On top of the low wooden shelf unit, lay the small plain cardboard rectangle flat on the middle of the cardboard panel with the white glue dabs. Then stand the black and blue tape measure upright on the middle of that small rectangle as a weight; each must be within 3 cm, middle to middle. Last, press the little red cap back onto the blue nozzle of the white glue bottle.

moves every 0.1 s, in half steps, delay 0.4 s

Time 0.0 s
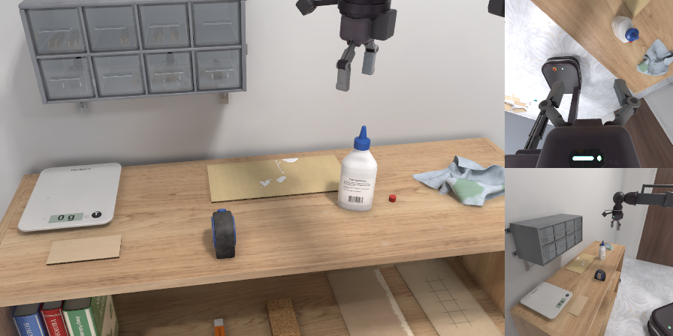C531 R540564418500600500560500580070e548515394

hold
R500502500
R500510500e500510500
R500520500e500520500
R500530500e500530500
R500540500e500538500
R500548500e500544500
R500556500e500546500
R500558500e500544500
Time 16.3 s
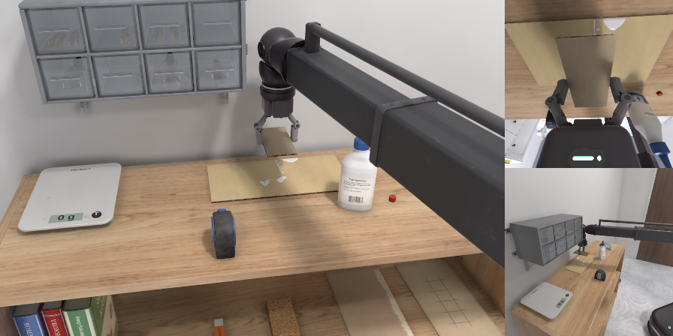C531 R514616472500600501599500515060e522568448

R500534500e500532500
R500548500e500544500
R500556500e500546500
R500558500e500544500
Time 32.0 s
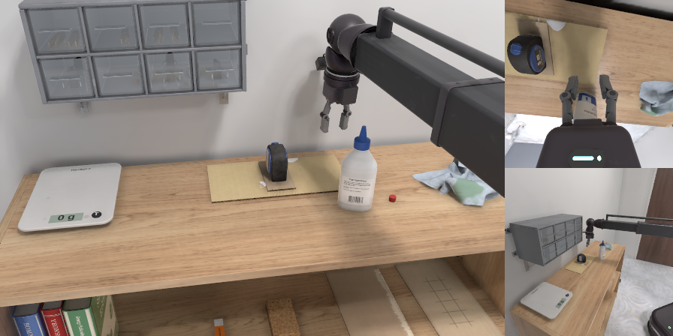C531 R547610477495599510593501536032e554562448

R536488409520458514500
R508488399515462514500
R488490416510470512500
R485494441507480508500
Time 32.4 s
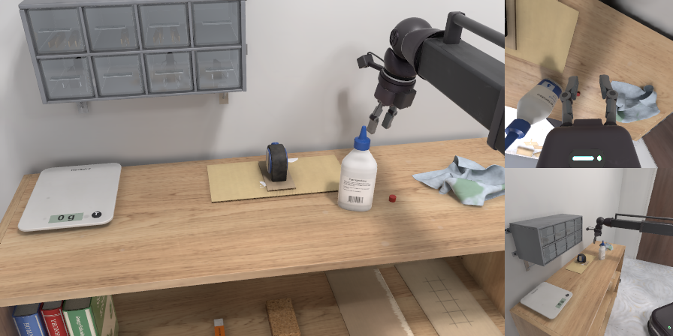C531 R569609472485597520582501558032e579562437

R488496470
hold
R498500499500498500500
hold
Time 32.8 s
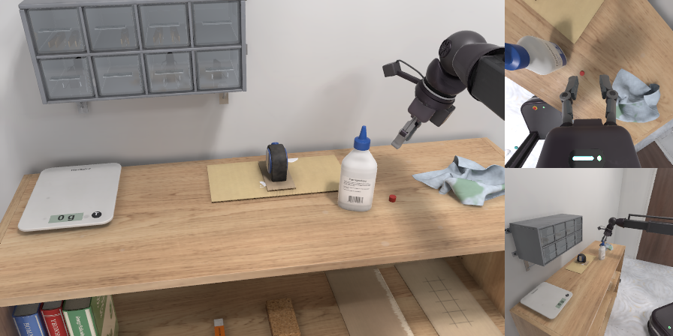C531 R573607453469592525562500578032e589562416

hold
hold
hold
R500508500e500508500
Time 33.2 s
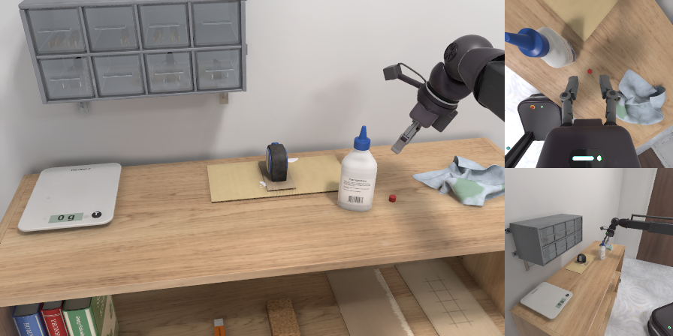C531 R571606449466591525559500581032e589562411

R500522500e500522500
R500536500e500536500
R500548500e499542502
R500558500e496544504
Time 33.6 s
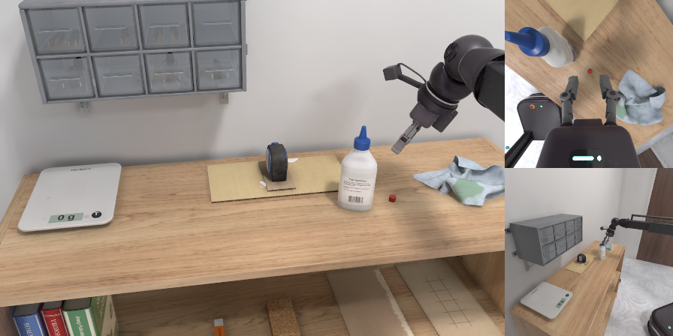C531 R571606449466591525559500581032e589562411

R500558500e496544504
R500556500e499544502
R500554500e500544500
R500556500e499544502
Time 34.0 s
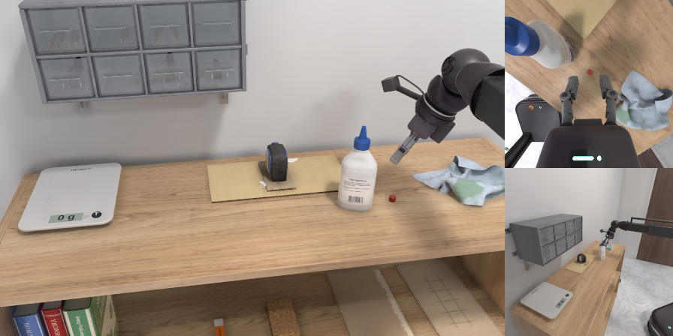C531 R571613449466591525559500581032e589569411

R500554500e499544502
R500554500e500544500
R500548500e501544498
R500536500e504540497
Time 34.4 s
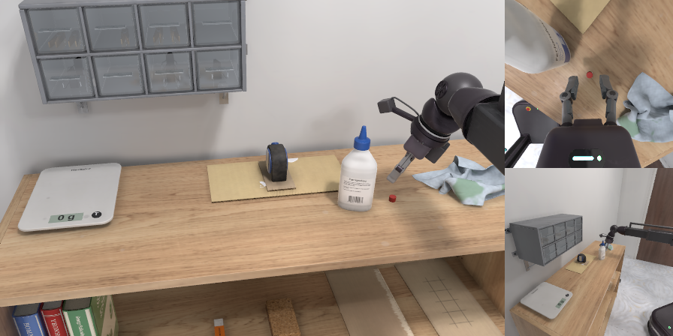C531 R571623449467591524559500581032e589579412

R500518500e503520499
hold
hold
R500500500500500500468
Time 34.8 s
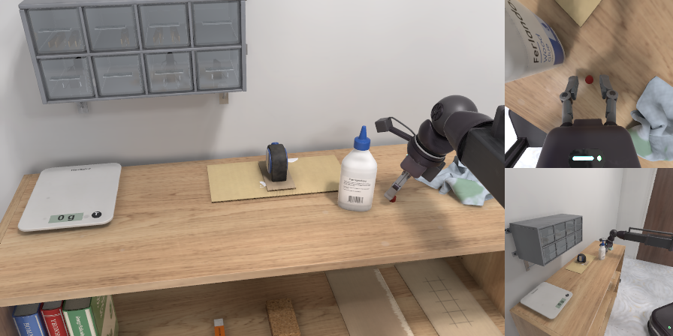C531 R571633449467591524559500581032e589589412

hold
hold
hold
R500500500
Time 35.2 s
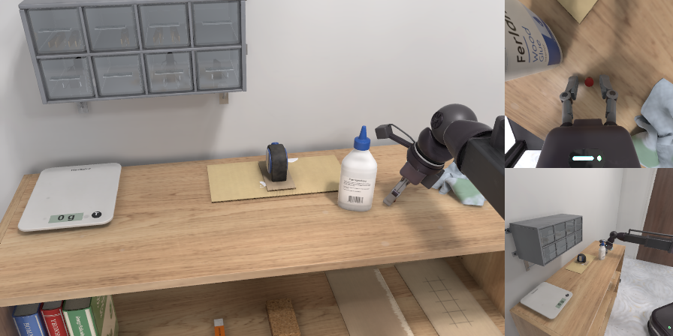C531 R571635449466591525559500581032e589591411

hold
hold
hold
R500498500
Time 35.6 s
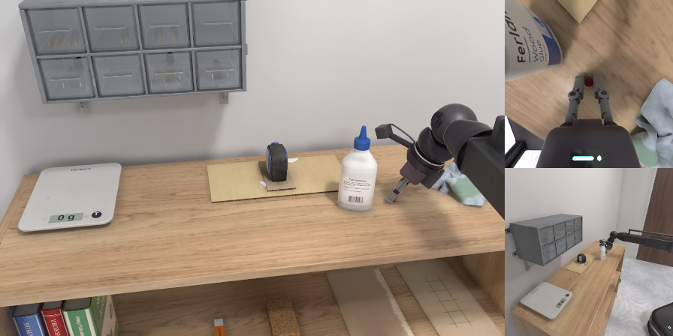C531 R571635449466591525559500581013e589591411

R500490500e500490500
R500478500e500480500
R500466500e500468500
R500456500e500460500
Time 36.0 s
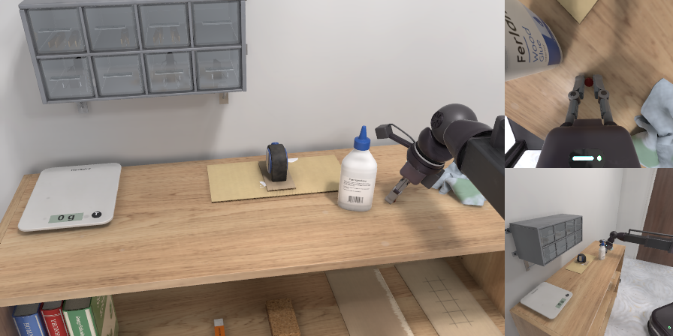C531 R571635449466591525559500581013e589591411

R500448500e503456499
R500442500e504456497
R499444502e504456497
R499442502e501456498
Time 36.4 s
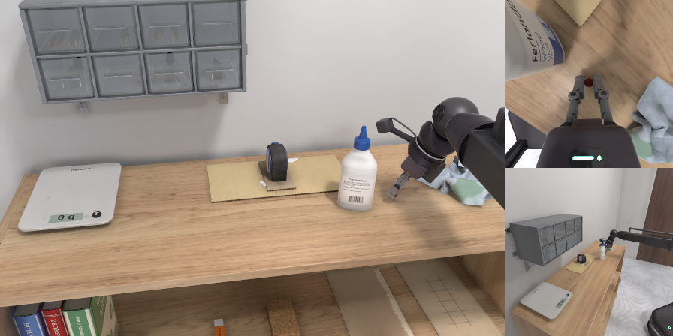C531 R571631449466591525559500581013e589587411

R500446500e501456498
R501446498e501456498
R500444500e501456498
R500446500e500456500
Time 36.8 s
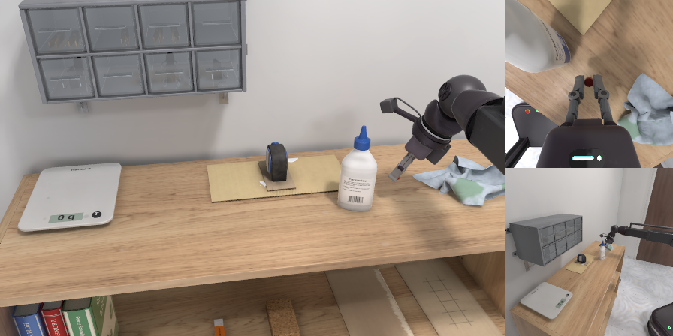C531 R571621449465590526559500581013e590577411

R500444500e500456500
R498444499e500456500
R500446500e500456500
R500444500e500456500
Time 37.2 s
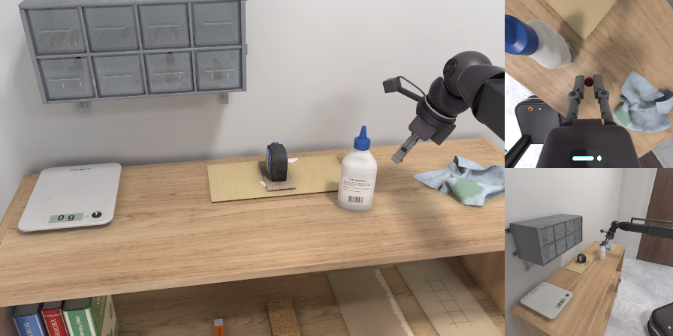C531 R571611449465590526559500581013e590567411

R500446500e500456500
R500448500e499456502
R499456502e496456503
R499470502e496468503
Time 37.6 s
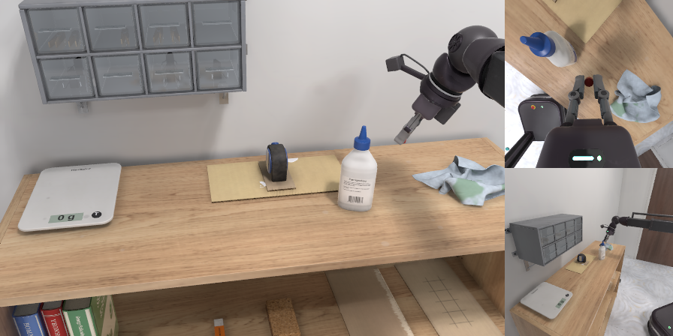C531 R571601449465590526559500581013e590557411

R500486500e497486501
hold
hold
R486500497
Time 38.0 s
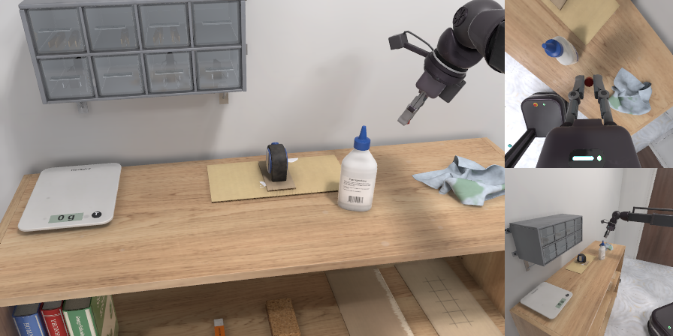C531 R571591449466590525559500581013e589547411

R471500495
R456500489
R446500487
R442500487
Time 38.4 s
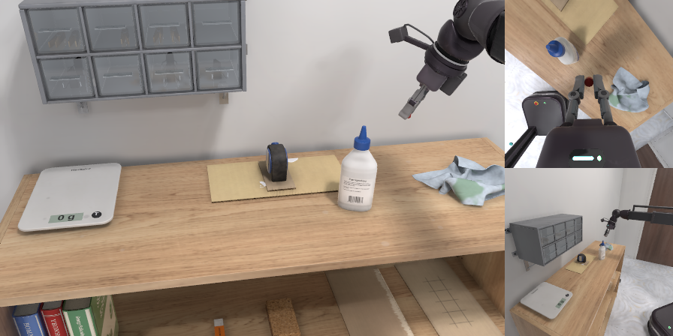C531 R571589449466591525559500581013e589545411

R442500487
R452500489
R466500492
R482500496
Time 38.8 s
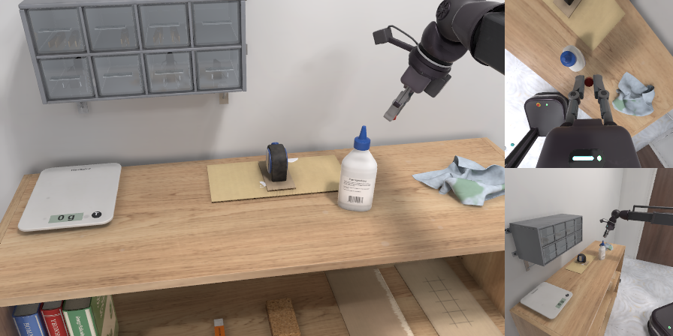C531 R563589447466591525559500581013e582545409

hold
hold
R500500500
hold
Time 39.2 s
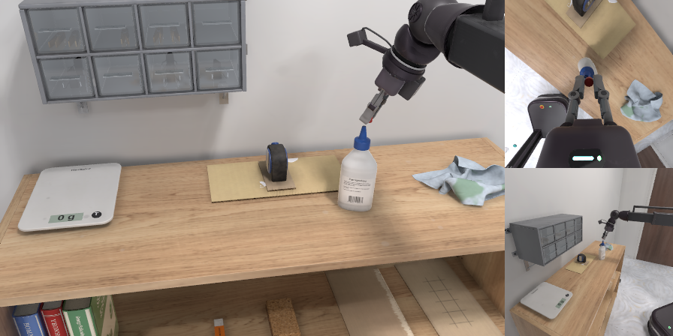C531 R553589444466591525559500581013e573545407

hold
hold
R500502500
R500504500
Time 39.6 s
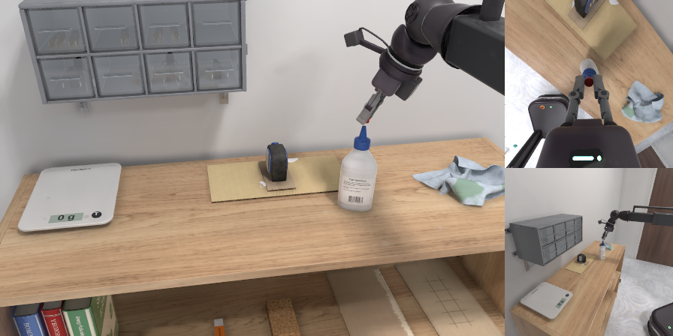C531 R552589444466591525559500581013e572545407

R500504500
R500506500
R500508500
R500510500
